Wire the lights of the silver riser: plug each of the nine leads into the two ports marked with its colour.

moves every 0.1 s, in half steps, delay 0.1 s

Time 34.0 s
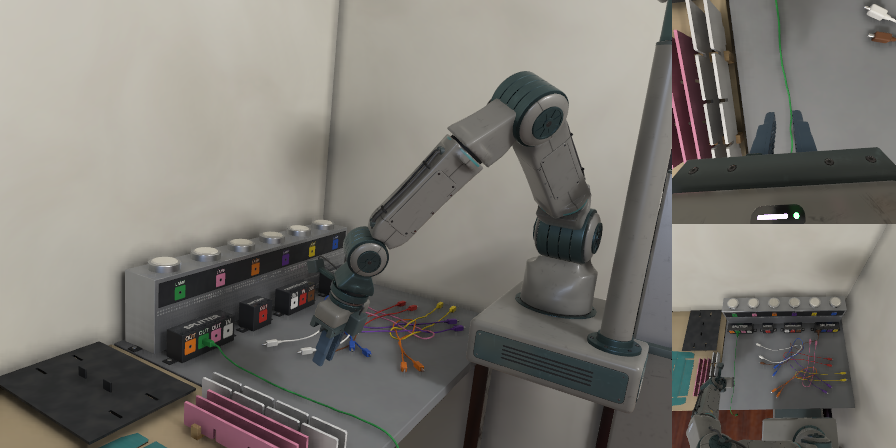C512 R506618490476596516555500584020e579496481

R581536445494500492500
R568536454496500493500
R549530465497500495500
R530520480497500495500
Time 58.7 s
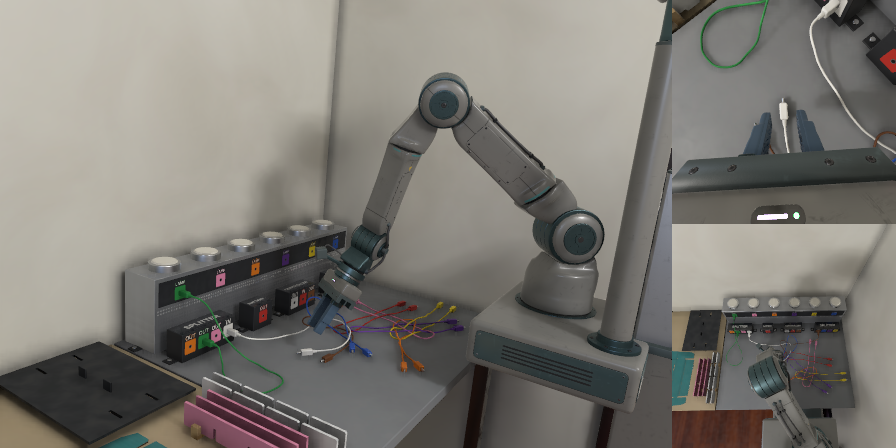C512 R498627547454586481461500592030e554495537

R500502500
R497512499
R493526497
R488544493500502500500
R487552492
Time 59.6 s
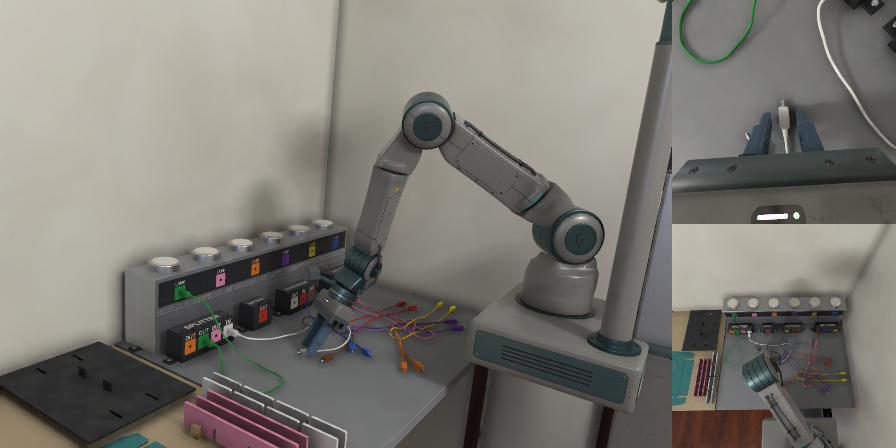C512 R495639545454587481462500593030e545506534

hold
hold
R498504501
R498502501
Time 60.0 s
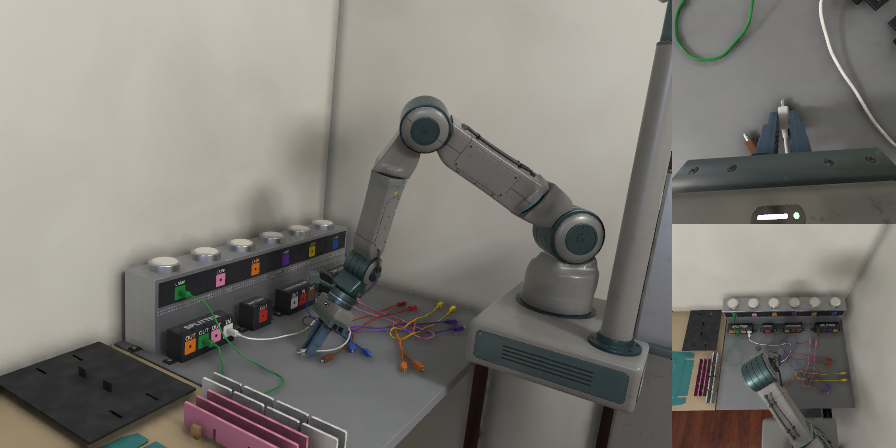C512 R495641545454587481462500593012e545507534

R498496501
R499484503500502500500
R501460509500508500500
R503440522500516500500
R503432544500530500500
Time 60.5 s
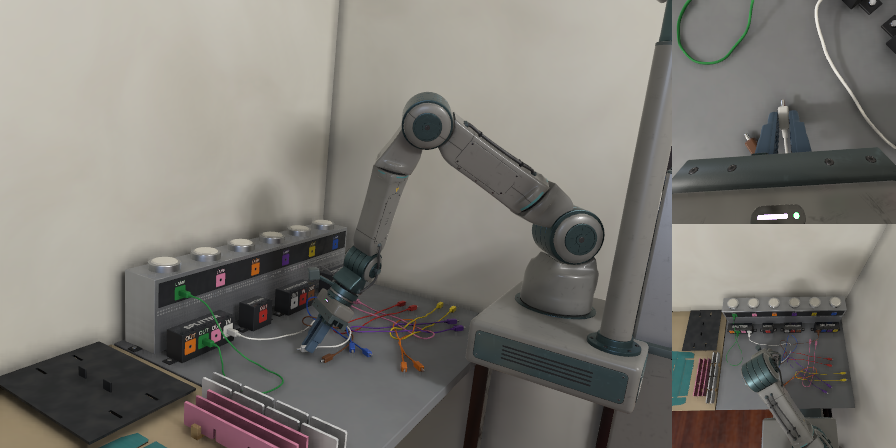C512 R495637546453587482465500593012e547504534

R505434564500544500500e544444519
R506446580500554500500
R508462591500558500500
R510484597500560500500
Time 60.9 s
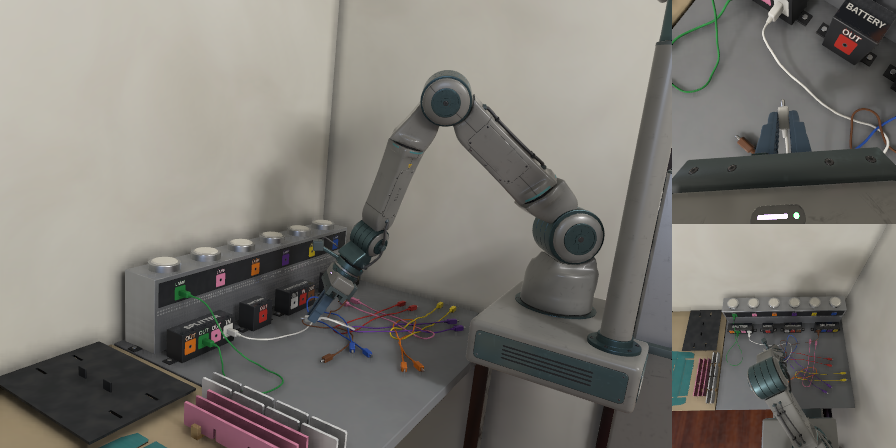C512 R496624558450587497493500600012e555493537

R512502600500558500500
R514520599500554500500
R512536593500548500500
R505546579500538500500
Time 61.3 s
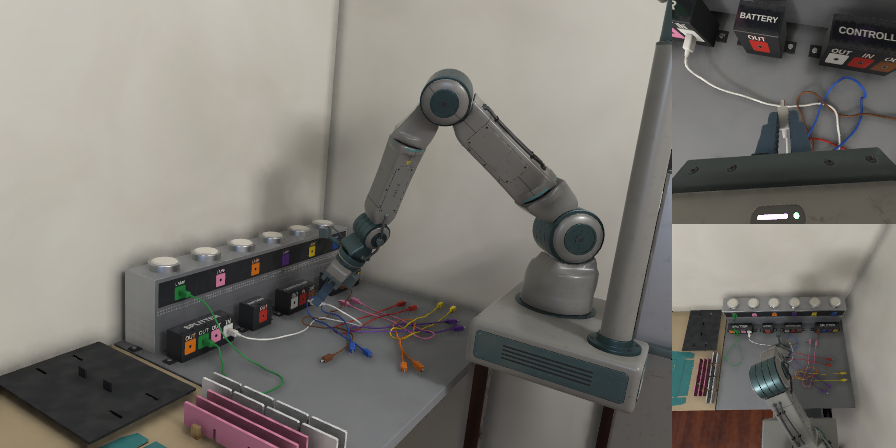C512 R499623579453587517534500594012e554494538

R498550564500526500500
R495540547500516500500
R495526528500508500500
R497510509
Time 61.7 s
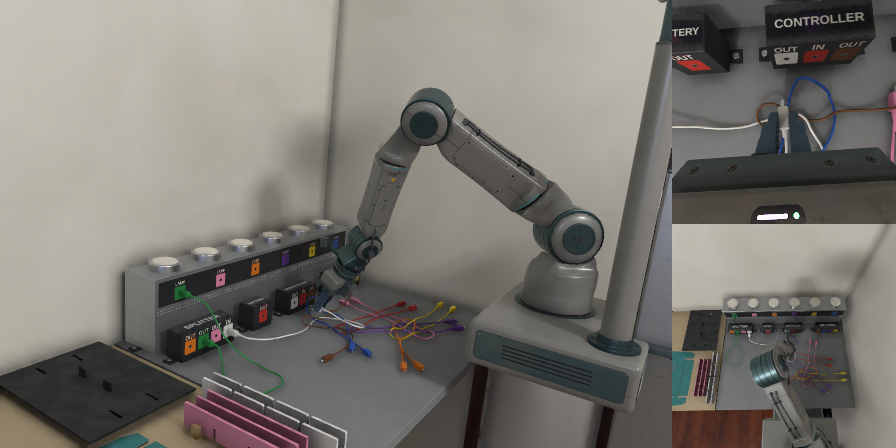C512 R499633593458587526553500584012e547504541

R499502503
hold
hold
R490500507501502502500
R477500516
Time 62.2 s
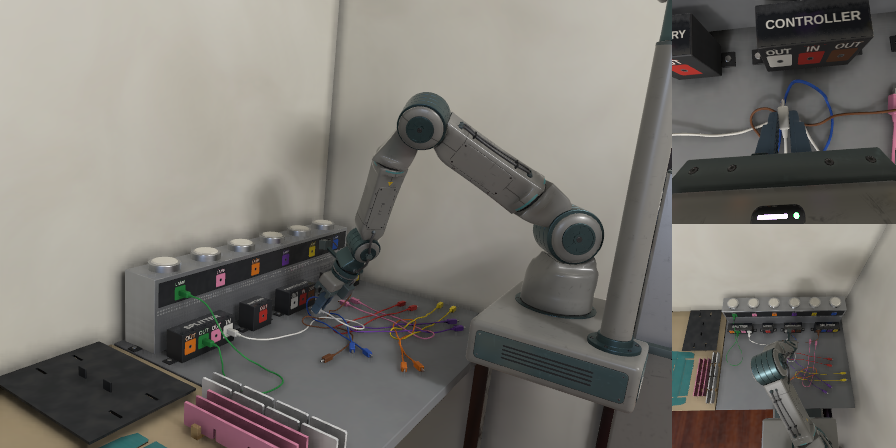C512 R498634594458587527554500584012e546506542

R464500525501502502500
R458500531
R462500526501500502500
R469498521
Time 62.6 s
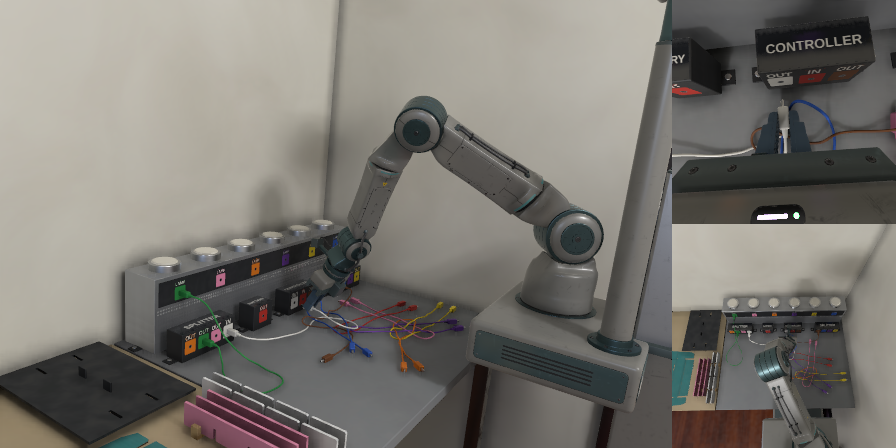C512 R492634599458586528555500583012e545508546

R475498517
R478500515
R481498515
R478498515
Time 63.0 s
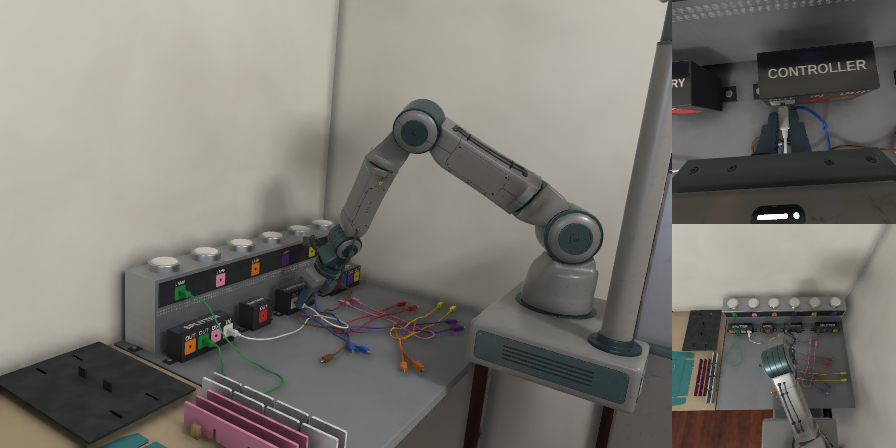C512 R487634602458586528555500583012e545509552

R481498515
hold
hold
R494498506
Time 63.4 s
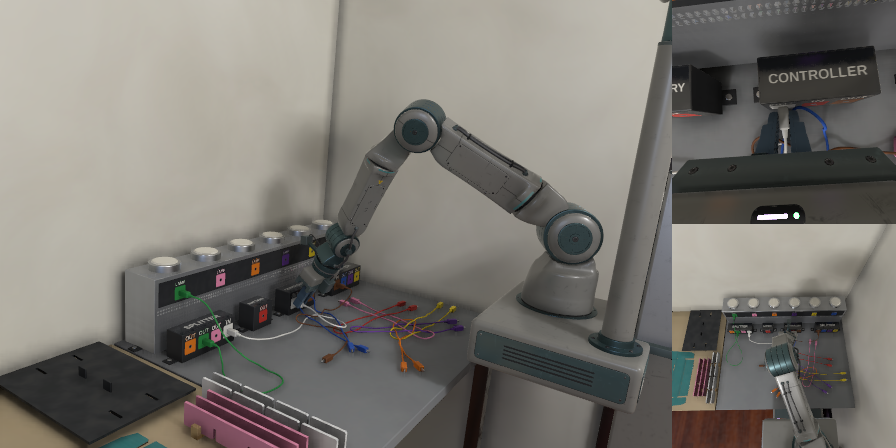C512 R486634602458587528555500584012e545509554

R503498501
R504498499
R503498501501502502518
R503498501
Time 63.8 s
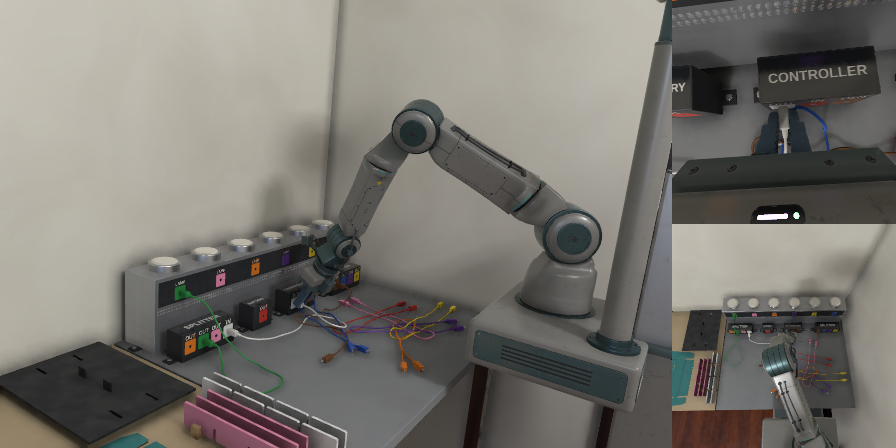C512 R486634602457586528555500584012e545509551

hold
hold
R502500499
R505492497
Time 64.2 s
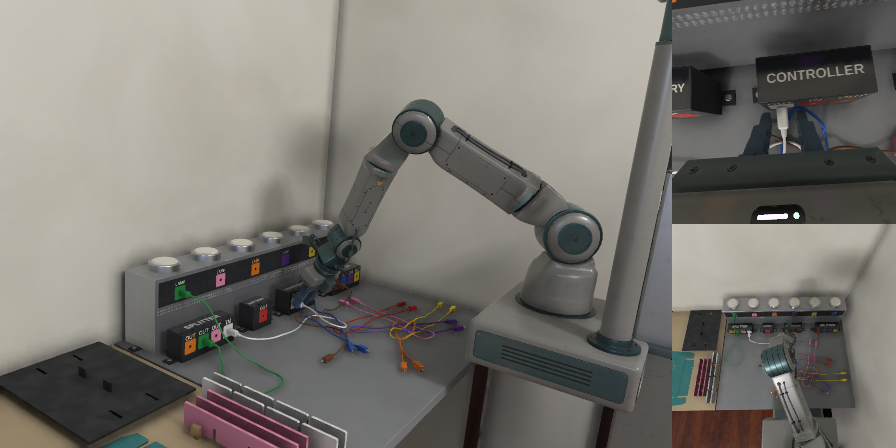C512 R487634602457586529556500583030e544509551

R509480492500498500500
R519464482500494500500
R530452470500490500500
R538448450500478500500e540440480
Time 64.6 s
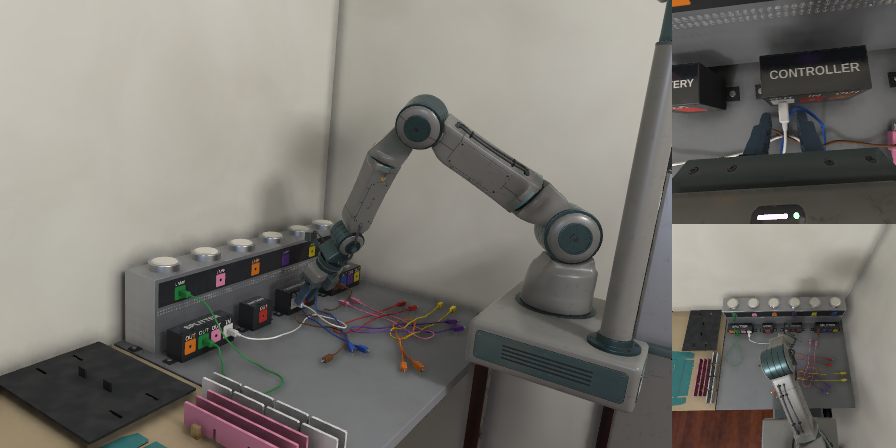C512 R489630600457586528554500584030e547505549

R542450433500466500500e546438483
R534456426502454499500e547444495
R523464424502446499500e544454509
R513476423499440498500e536466517
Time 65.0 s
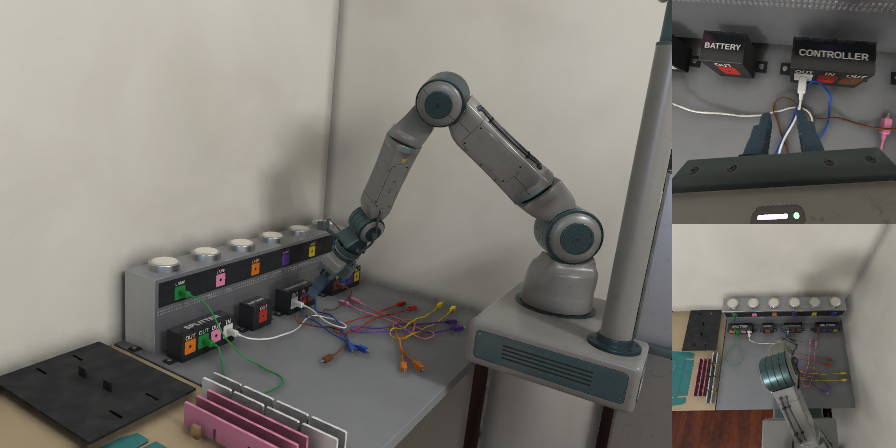C512 R496620588451586517533500594030e556493545

R509486421499438498500e525478519
R513496416499436498500
R519504414500436500500
R525516413500438500500
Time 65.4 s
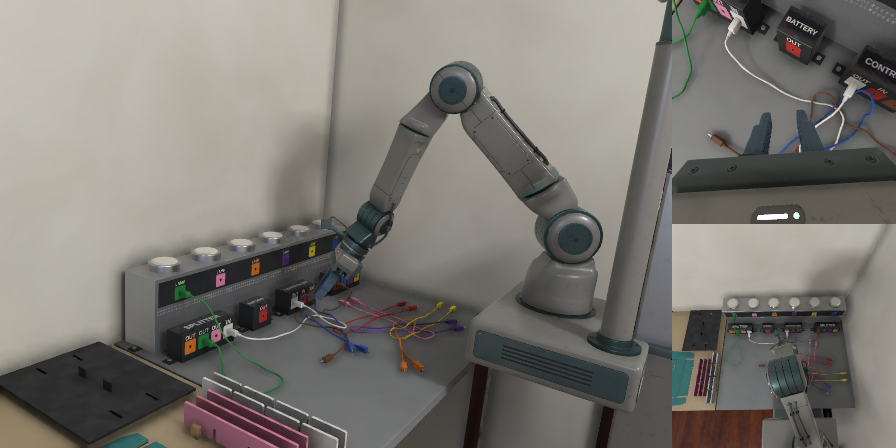C512 R499616571450586495489500599030e561488548

R527526412502440499500
R524536418502444499500
R522542429499452498500
R515536451499466498500
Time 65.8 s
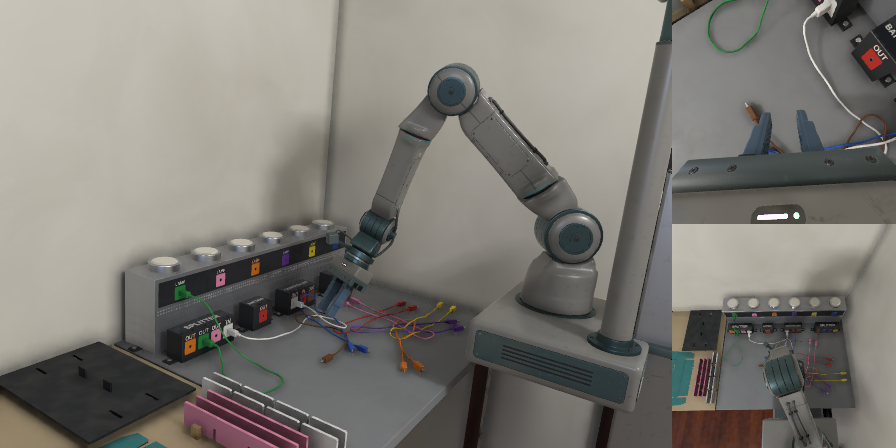C512 R504621553457587475448499585030e559490546

R510524472500478500500
R505510487
R502504496
hold
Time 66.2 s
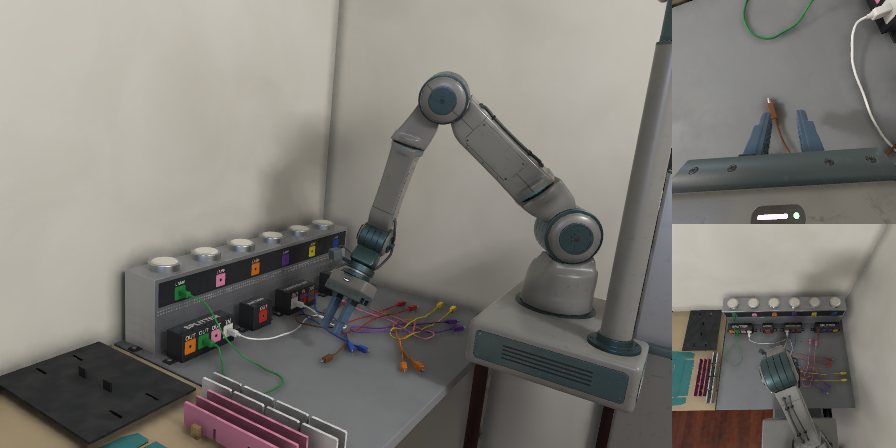C512 R507627545463587467433500574030e555494546

hold
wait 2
R500512493500490500500
R503526486500480500500
R503542479500472500500
